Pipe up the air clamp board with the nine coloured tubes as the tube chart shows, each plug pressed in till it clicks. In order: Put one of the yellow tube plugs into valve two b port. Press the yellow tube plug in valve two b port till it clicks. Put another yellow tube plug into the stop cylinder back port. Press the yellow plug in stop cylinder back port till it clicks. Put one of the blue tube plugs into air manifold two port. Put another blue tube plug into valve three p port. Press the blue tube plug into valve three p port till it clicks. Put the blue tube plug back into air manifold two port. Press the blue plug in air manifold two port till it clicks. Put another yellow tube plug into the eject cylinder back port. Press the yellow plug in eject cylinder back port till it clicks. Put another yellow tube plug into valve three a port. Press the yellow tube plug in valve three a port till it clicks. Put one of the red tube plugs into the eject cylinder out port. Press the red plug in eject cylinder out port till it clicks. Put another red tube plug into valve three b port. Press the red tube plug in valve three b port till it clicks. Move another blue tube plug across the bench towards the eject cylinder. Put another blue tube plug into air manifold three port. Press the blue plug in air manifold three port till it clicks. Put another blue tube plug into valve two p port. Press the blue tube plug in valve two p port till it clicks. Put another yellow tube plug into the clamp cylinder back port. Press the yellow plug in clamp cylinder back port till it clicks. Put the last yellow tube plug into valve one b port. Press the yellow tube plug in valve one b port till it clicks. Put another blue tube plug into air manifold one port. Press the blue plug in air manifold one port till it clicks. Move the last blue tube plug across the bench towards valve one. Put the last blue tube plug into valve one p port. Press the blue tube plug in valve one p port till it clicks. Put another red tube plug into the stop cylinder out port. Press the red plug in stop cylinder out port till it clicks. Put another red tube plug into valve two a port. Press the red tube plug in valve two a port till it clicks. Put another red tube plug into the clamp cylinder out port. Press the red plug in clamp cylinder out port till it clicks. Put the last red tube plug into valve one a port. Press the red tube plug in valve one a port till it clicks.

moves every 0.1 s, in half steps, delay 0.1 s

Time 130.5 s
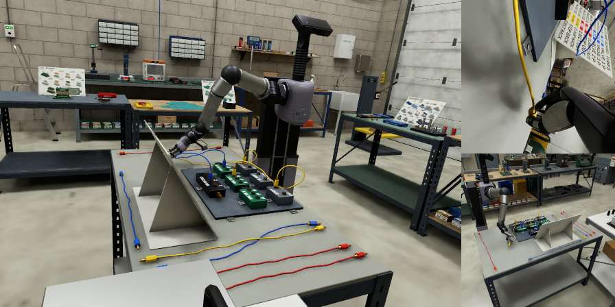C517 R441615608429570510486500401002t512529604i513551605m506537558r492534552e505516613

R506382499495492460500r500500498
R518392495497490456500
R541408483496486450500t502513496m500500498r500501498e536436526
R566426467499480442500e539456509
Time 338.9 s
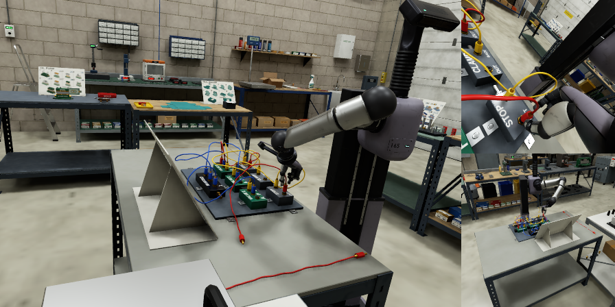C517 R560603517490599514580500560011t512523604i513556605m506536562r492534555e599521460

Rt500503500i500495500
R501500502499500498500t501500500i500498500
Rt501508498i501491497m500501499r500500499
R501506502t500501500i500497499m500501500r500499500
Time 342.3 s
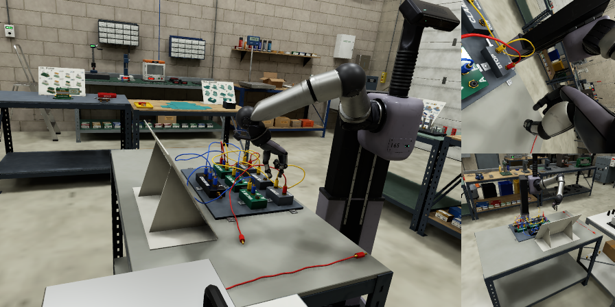C517 R541585482512595472593499536012t512522604i513556605m505537562r492534555e582508471

R409558392447532485500
R418580401451530490500
R434590419460524494500
R452586439469520496500
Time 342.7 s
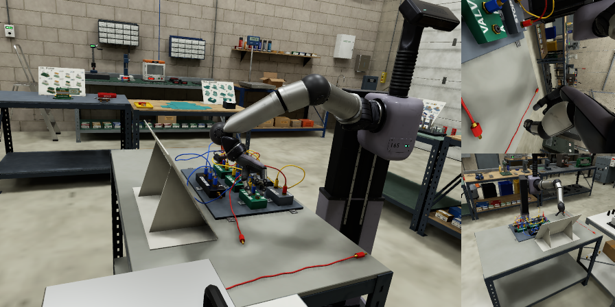C517 R526595464513582444598499520012t512522604i513556605m505537562r492534555e563517483

R469568462479514500500
R481550476
R489530488
R494516494
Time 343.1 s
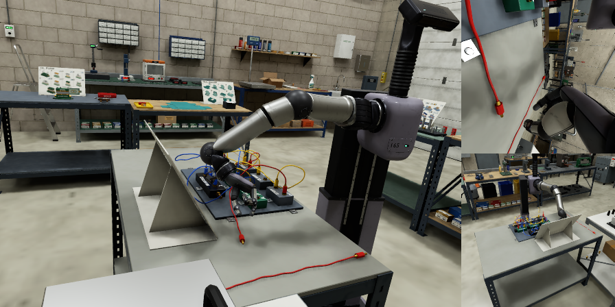C517 R520606457509575434599499513012t512522604i513556605m505537562r492534555e554530490

R498506496
R502502499
hold
hold
hold
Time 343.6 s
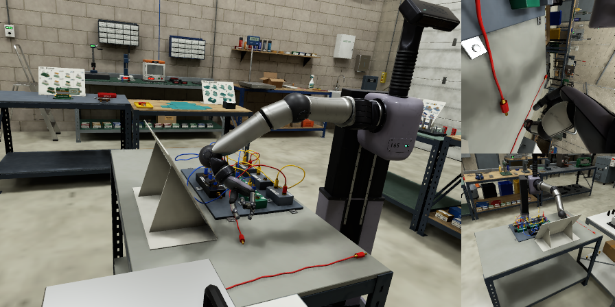C517 R520607456509575434599500513012t512522604i513556605m505537562r492534555e553532491

hold
hold
R504498498
hold
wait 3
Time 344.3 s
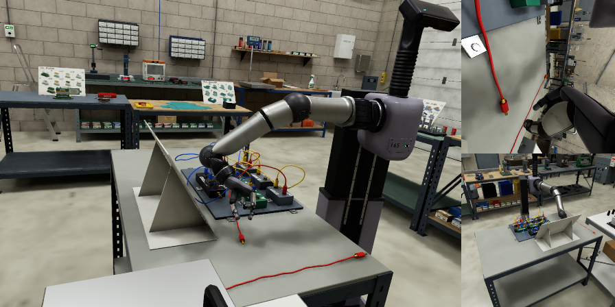C517 R520607456509575434599500513012t512522604i513556605m505537562r492534555e553532491

R503520501
R503542501500502500500
R501564502500504500500
R501570502
R501562502
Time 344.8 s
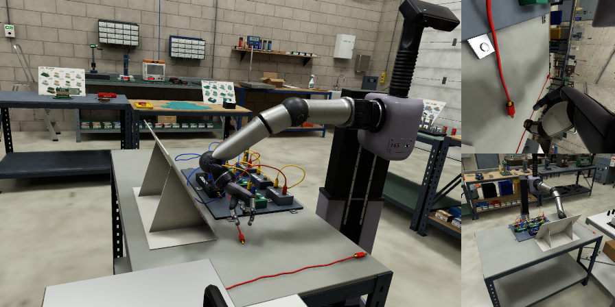C517 R520613455508574434599500512012t512522604i513556605m505537562r492534555e552537492

R501546502
R501528502
R502514504
R504506503
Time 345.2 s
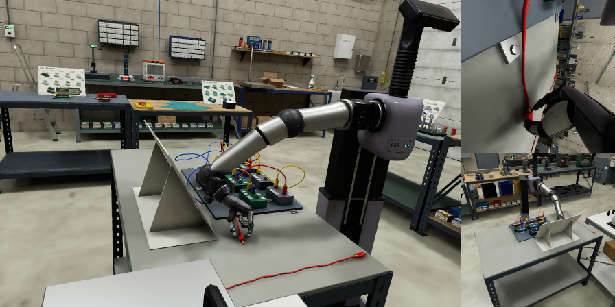C517 R520623456508574434599500511012t512522604i513556605m505537562r492534555e551546494

hold
hold
hold
Rt500503500i500497500
Ri500496500
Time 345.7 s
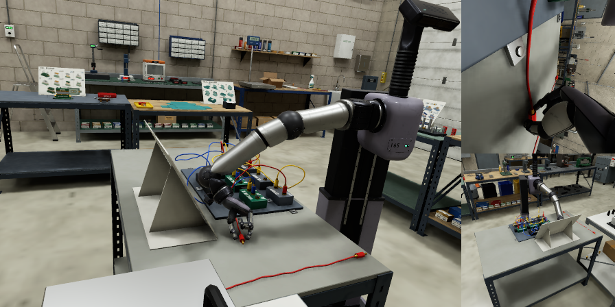C517 R520624456508574434599500511012t512522604i513556605m505537562r492534555e551547495

Rt500503500i500496500
Rt500503500i500495500
Ri500495500
Rt500503501i500495500
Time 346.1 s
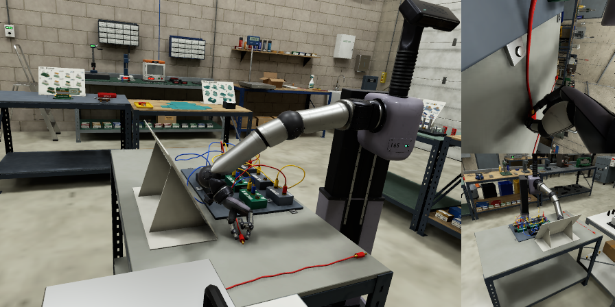C517 R520624456508574434599500511006t513526604i513552605m505537562r492534555e551547494

Ri501494500
R502498499t500501500i500497499
Rt501505498i501493497m500500499r500500499
Rt501509497i502490496m500500497r500500497
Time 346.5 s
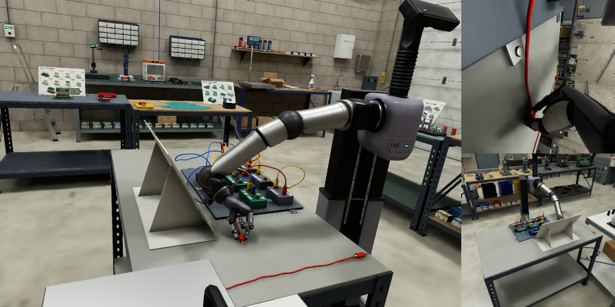C517 R520624456508574434599500511005t512526605i513549606m505537562r492534555e551547495

Rt501506498i501495498
Rt501504499i501497499m500500497
R503490501t501505499i501496499m500500497r500500498
R503478501t501506498r500500498
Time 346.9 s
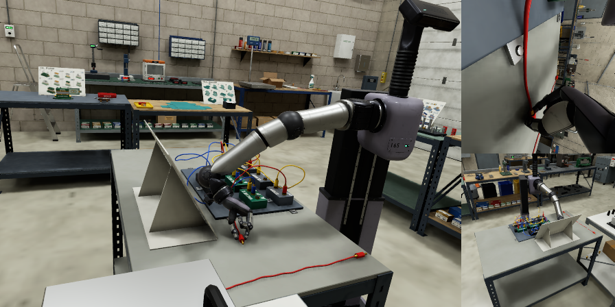C517 R519624456508574434599500511004t513526604i514549605m505537559r492534553e551547495

R504454500504498500500t500507498i500494498m500500497r500500498e505460484
R504426500508496502500r500501498
R504394498518488504500m500500498
R502366499531478506500
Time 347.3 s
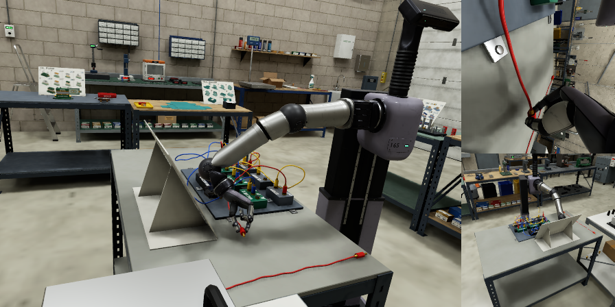C517 R520616456508576436599500513004t513527604i513549605m505537556r492534550e552541492

R500352513546470510500t501508498i501492498m500500499r500501499
R500356538555462514500t501509497i501491497m500501498r500501498
R504382571560458520500t502510497i502489497
R506416601562456523500t502512497i502488496
